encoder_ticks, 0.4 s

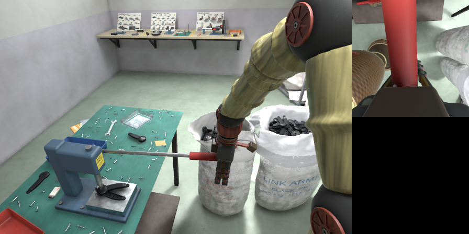R joints 49 0 25 116 2 37 -71, 317 -325 909, 4 -2 -100, 33 -94 3, 17. Torso joints 144. Base. Camera 124 233 1532, 48 -70 -53, -84 -55 -4
2611,2047,2338,3367,2070,2464,1246,17,144,0,0,2048

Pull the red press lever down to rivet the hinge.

2612,2058,2345,3364,2072,2451,1243,17,143,0,0,2048
